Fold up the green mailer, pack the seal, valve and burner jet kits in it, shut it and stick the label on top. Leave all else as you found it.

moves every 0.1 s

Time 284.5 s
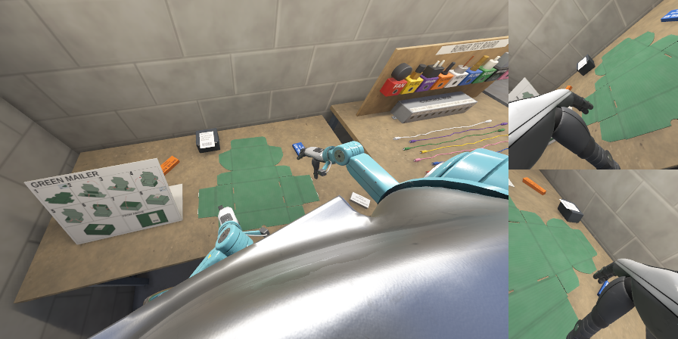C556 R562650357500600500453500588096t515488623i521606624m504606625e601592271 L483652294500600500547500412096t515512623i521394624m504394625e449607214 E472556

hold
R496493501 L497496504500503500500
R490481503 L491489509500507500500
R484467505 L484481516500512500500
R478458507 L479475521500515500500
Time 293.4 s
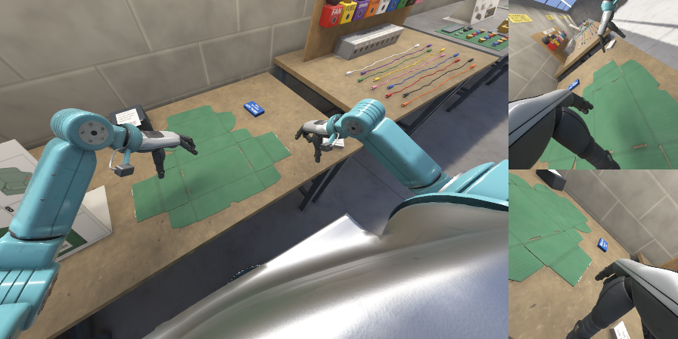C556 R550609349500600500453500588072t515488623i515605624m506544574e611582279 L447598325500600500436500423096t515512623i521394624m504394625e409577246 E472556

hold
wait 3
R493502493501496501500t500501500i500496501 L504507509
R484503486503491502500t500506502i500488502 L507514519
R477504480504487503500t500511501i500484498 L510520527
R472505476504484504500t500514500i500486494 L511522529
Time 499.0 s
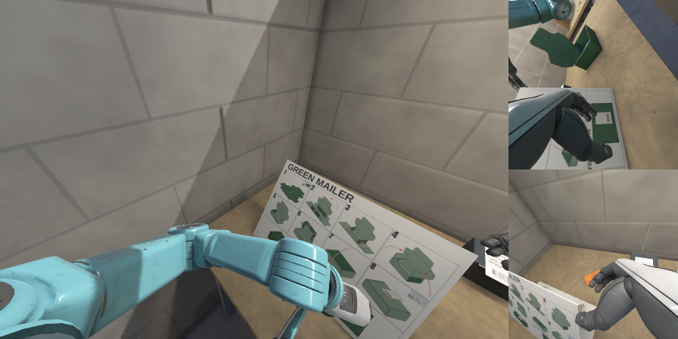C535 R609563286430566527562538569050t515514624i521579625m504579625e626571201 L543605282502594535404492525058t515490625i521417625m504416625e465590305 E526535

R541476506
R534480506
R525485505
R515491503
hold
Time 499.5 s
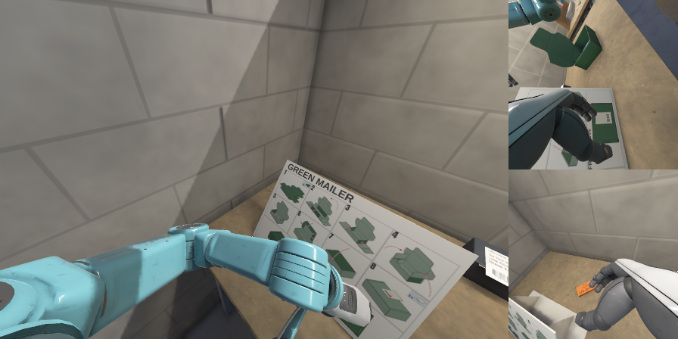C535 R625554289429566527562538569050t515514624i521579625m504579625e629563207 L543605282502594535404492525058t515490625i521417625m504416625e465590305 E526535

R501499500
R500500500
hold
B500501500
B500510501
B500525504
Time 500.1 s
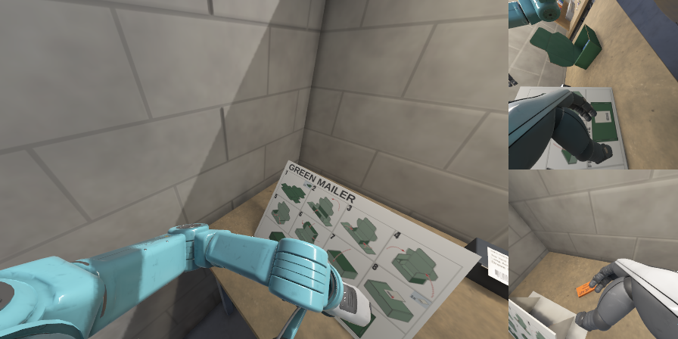C535 R625554289430565527562538569050t515514624i521579625m504579625e629563207 L543605282501594535404492525058t515490625i521417625m504416625e465590305 E526535

B501537506
B501541506
B501535505
B500520503
hold
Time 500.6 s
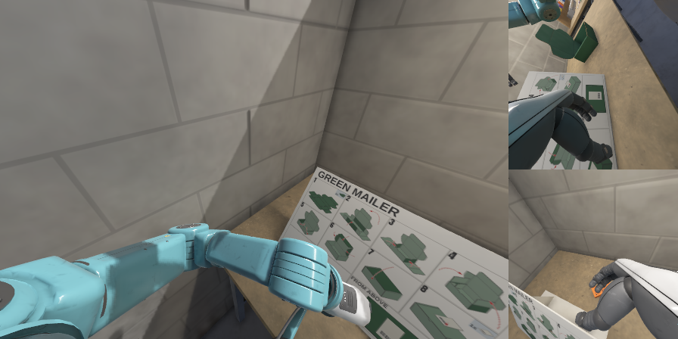C535 R625554289430566527562538569050t515514624i521579625m504579625e630563206 L544605282502594535404493525058t515490625i521417625m504416625e466590305 E526535

hold
hold
hold
hold
hold
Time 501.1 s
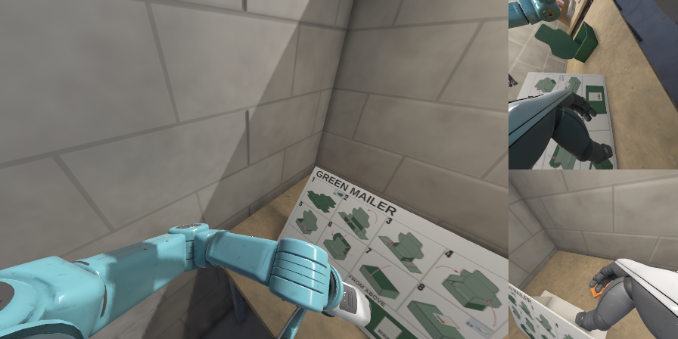C535 R625554289430566527562538569050t515514624i521579625m504579625e629563207 L543605282502594535404492525058t515490625i521417625m504416625e465590305 E526535

hold
hold
E497500
E482499
E454497
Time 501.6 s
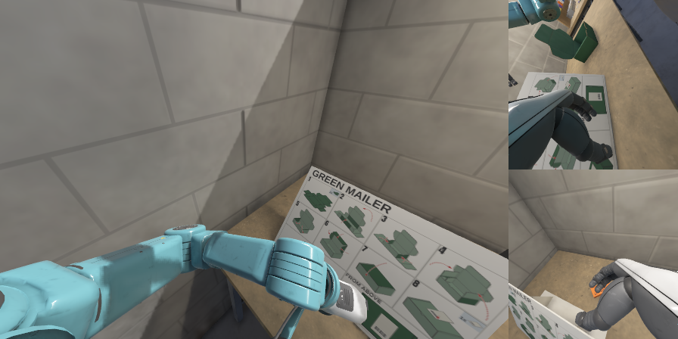C535 R622554294429566524559538571050t515514624i521579625m504579625e630563212 L541605284500594535403492521058t515490625i521417625m504416625e462590304 E524535

E420496
E390494
E370493
E361493
E366493
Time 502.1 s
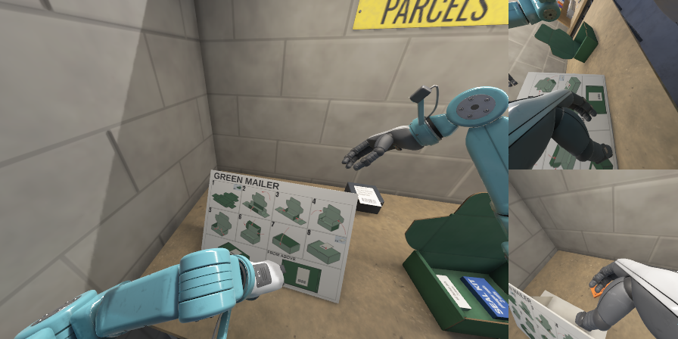C533 R569555346427566483513538592050t515514624i521579625m504579625e618563280 L505605294482594530406492467058t515490625i521417625m504416625e428591270 E492533

E383494
E412496
E447497
hold
hold
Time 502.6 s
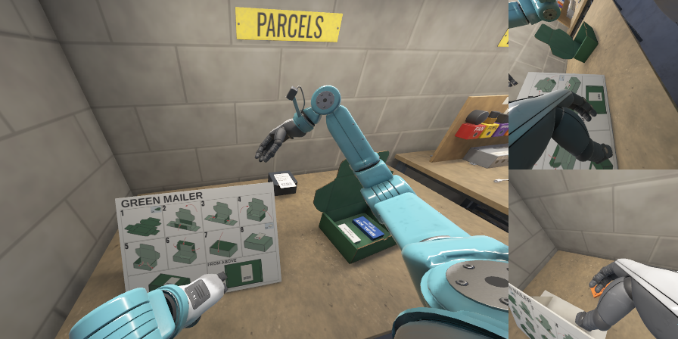C532 R509555362442566452471538588050t515514624i521579625m504579625e582564325 L475606288470594519430492429058t515490625i521417625m504416625e416591231 E466531

hold
hold
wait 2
R497507504503497498500t500498500i500504500m500503500
R493515508505493497500t500492500i500509500m500508500
R490523513508490495500t500488500i500513500m500513500
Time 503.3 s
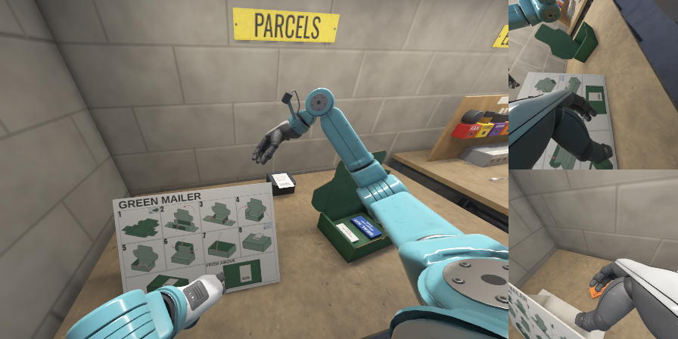C532 R507558364446569452467535588056t515511624i521583625m504583625e580565326 L474606288470594519431492428058t515490625i521417625m504416625e416591231 E465531

R488527515510488494500t500490500
R487530516511487494500t500494500i500505500
R486530516511487494500
R487530516512487494500
R487530516512487494500
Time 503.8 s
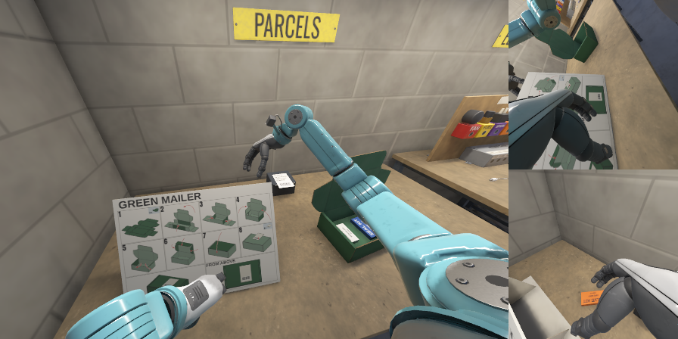C532 R502572371463581455452525584077t515501624i521592625m504593625e573567328 L474606288470594519431492428058t515490625i521417625m504416625e416591231 E465531

R487531516512487495500
R487531516512487496500
R487531516512487496500
R487530516513487496500
R487530515513487497500
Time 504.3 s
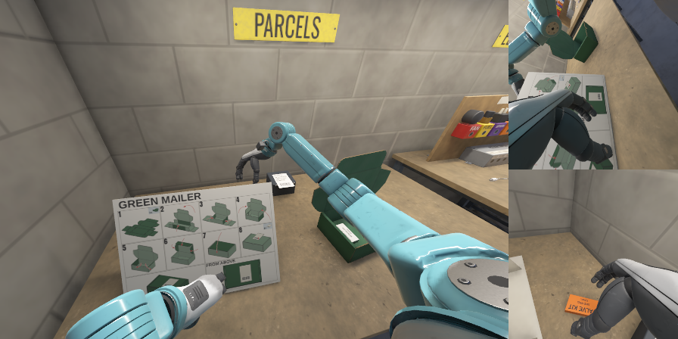C532 R495590381481593469432511573077t515501624i521592625m504593625e565569328 L474606288470594519431492428058t515490625i521417625m504416625e416591231 E465531

R488530515513487497500
R489528514512488498500
R490525512510490498500
R492520509508492498500
R494514507506494499500
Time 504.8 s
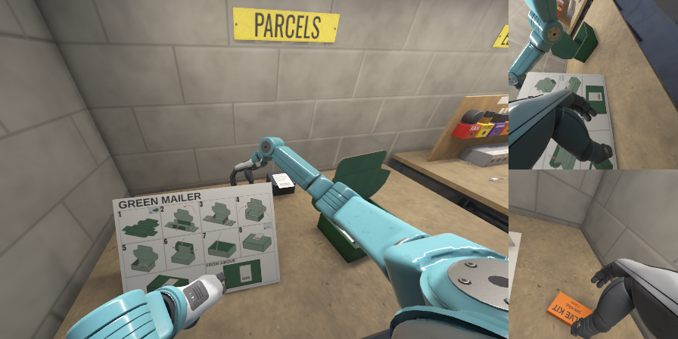C532 R490604388490598484419501559077t515501624i521592625m504593625e558572328 L474606288470594519431492428058t515490625i521417625m504416625e416591231 E465531

R497508504504497499500
hold
R500500500500500500500
hold
hold
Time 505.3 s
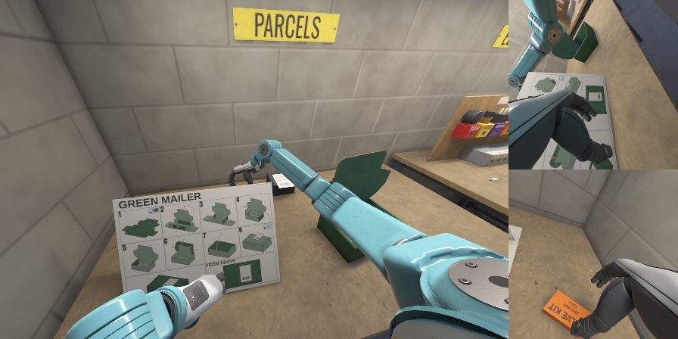C532 R489606390491599487418500557077t515501624i521592625m504593625e557572328 L474606288470594519431492428058t515490625i521417625m504416625e416591231 E465531

R498512499500499500500
R496525498
R495536497500499500500
R495538498500499500500
R497534498
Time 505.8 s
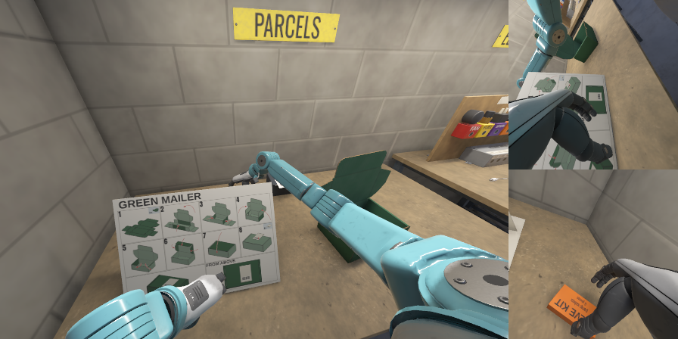C532 R487619389491599487417500555077t515501624i521592625m504593625e554577326 L474606288470594519431492428058t515490625i521417625m504416625e416591231 E465531

R499525499
R500520500
R500518500t500503500i500495500m500497500
R500515500t500505500i500494500m500495500
R500509500t500505500m500495500
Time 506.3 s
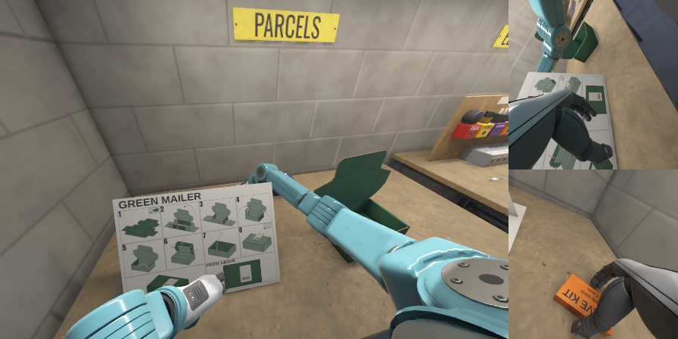C532 R487630388491599487417500555073t515502624i521590625m504591625e552580324 L474606288470594519431492428058t515490625i521417625m504416625e416591231 E465531

R500504500t500504500i500497500m500498500
Rt500502500i500500501m500498500
hold
Rt500503500i500496500m500497500
Rt500505500i500497500m500495501
Rt500505500i500496500
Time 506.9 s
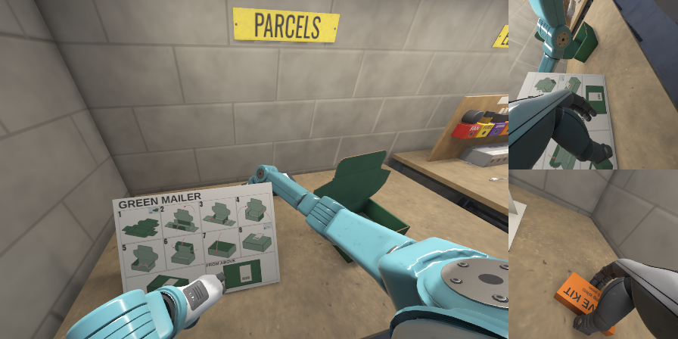C532 R487632388491599487417500555060t515509624i521584626m504585625e551580324 L474606288470594519431492428058t515490625i521417625m504416625e416591231 E465531

Rt500505500i500495500m500495500
R500500500t500504500m500495500
Rt500499500i500495500m500495500
Ri500495500m500495500
Ri500495500m500495500
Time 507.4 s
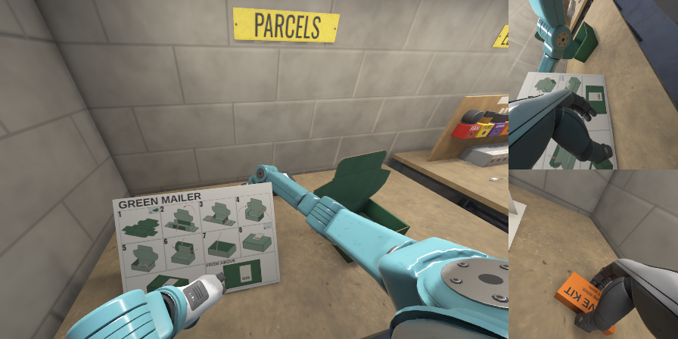C532 R487631388491599487417500555051t515511624i521577626m504578625e551580324 L474606288470594519431492428058t515490625i521417625m504416625e416591231 E465531

Ri500494500m500495500
Rt500502500i500499500m500499500
Rt500507500i500498500
Rt501512499i500496499m500499499
Rt501513499i500494499m500497499
hold
Rt500512499i500491498m500495499
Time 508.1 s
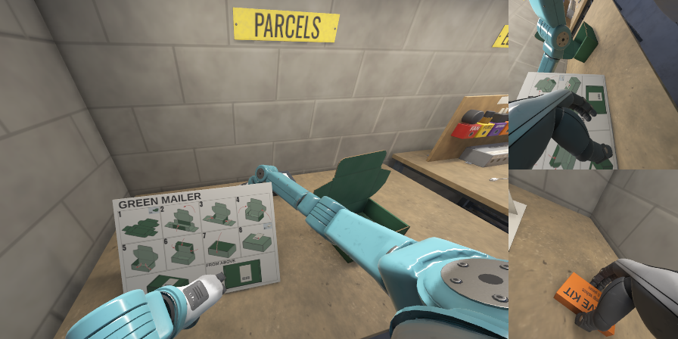C532 R487632388491599487417500555048t515513624i521575626m504576625e551580324 L474606288470594519431492428058t515490625i521417625m504416625e416591231 E465531

hold
hold
hold
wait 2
R500487500
R500473500
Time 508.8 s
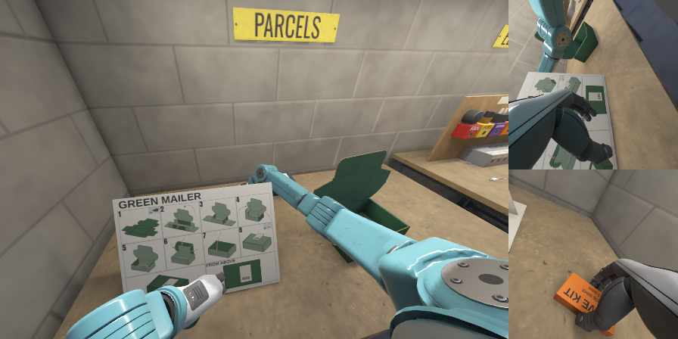C532 R487631388492599487417500555047t515512624i521574625m504575625e552580324 L474606288470594519431492428058t515490625i521417625m504416625e416591231 E465531

R500458500
R500451499
R500447496
R501447492e511483508
R501448487
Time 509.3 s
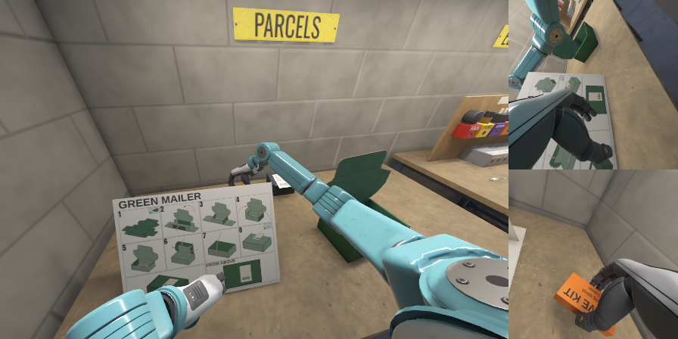C532 R487605387491599487417500555047t515512624i521574625m504575625e557573327 L474606288470594519431492428058t515490625i521417625m504416625e416591231 E465531

R501449483
R500450481
R500450481t502512499i499493499
R500450481
R500450481
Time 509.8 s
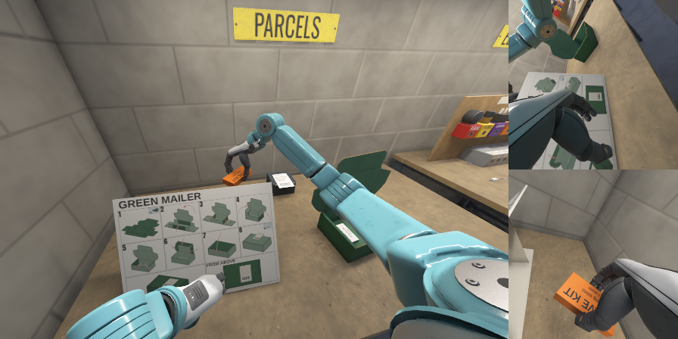C532 R487579377491599487417500555047t515512624i521574625m504575625e560565330 L474606288470594519431492428058t515490625i521417625m504416625e416591231 E465531

R501451479
R501453476
R501458469
R501467462
R501481458
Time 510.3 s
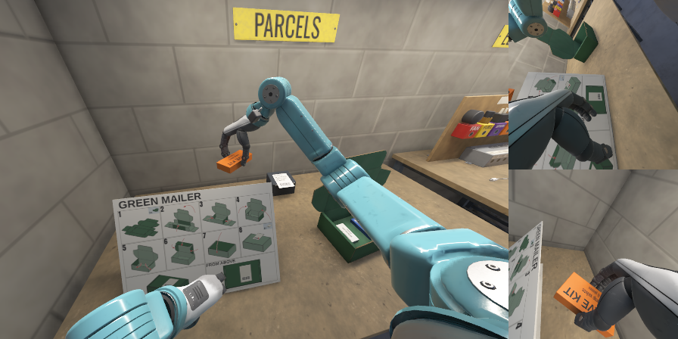C532 R488556362491599487417500555047t516512624i521574625m504575625e560558332 L474606288470594519431492428058t515490625i521417625m504416625e416591231 E465531

R501494458
R501500466e509504498
R501501476e510499499
R500501487e507498500
Rt500512499
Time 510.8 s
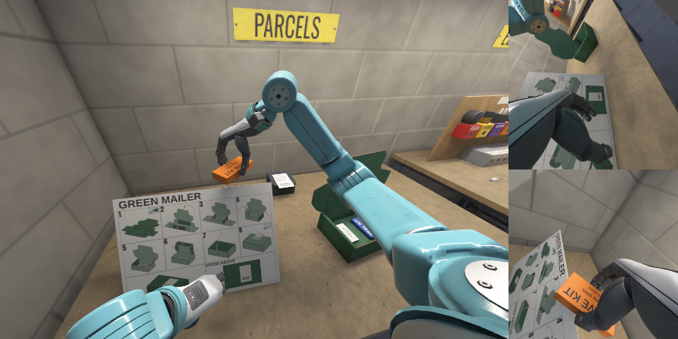C532 R488555347491599487417500555047t516512624i521574625m504575625e564558332 L474606288470594519431492428058t515490625i521417625m504416625e416592231 E465531

hold
hold
hold
B498499496
B493497485
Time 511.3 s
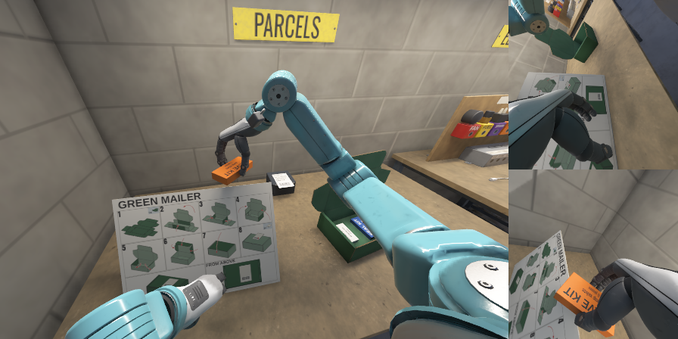C532 R488555347491599487417500555047t515512624i521574625m504575625e564558332 L475606287470594519431493428058t515490625i521417625m504416625e416591231 E465531

B486495469
B479493454
B474491443
B471490436
B469490433
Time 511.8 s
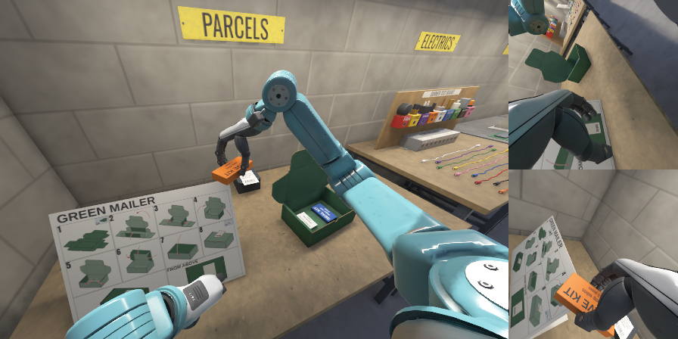C532 R488555347491599487417500555047t515512624i521574625m504575625e564558332 L474606287470594519431492428058t515490625i521417625m504416625e416591231 E465531

Rt499512499 B469491434
B472492439
B477493448
B483494461
B490496477
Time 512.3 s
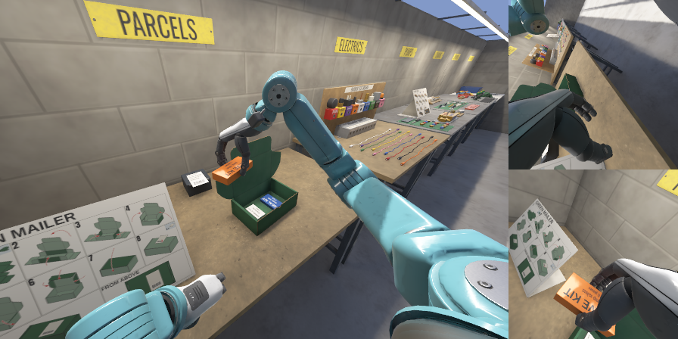C532 R488555347491599487417500555047t514512624i521574625m504575625e563558332 L474606288470594519431492428058t515490625i521417625m504416625e416591231 E465531

R499500500
hold
hold
hold
hold
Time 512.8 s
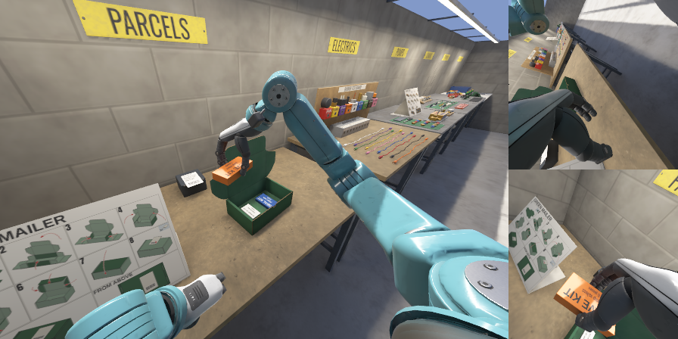C532 R489555347491599487417500555047t514512624i521574625m504575625e564558332 L474606288470594519431492428058t515490625i521417625m504416625e416591231 E465531

hold
hold
R503504504500505500500
R506509509500510500500
R509513514500514500500
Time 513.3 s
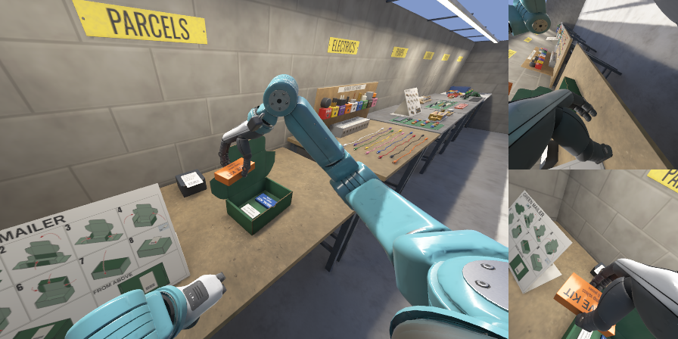C532 R490558349490599488422500563047t514512624i521574625m504575625e565559331 L474606288470594519431492428058t515490625i521417625m504416625e416591231 E465531

R510515517500517500500
R511517519500519500500
R511517519500519500500t502512499i500493499
R511518518500519500500
R511518518501519500500
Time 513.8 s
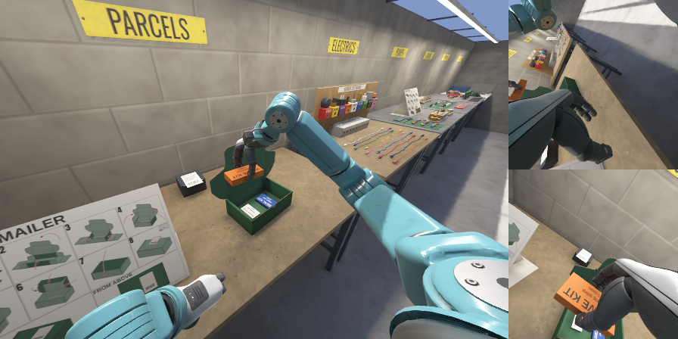C532 R495566358487599491445500583047t515512624i521574625m504575625e571563329 L474606288470594519431492428058t515490625i521417625m504416625e416591231 E465531

R511517518501519500500
R511517519500519500500
R511517519500519500500
R511517518500519499500
R511518518500519499500
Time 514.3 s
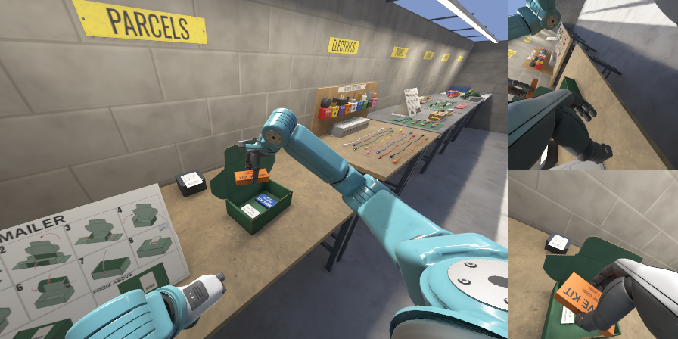C532 R501576369485599497480500598047t515512624i521574625m504575625e574566328 L474606288470594519431492428058t515490625i521417625m504416625e416591231 E465531

R511518518500519500500
R511517518500519500500
R511517518501519500500
R510517518501519500500
R510517518500519500500
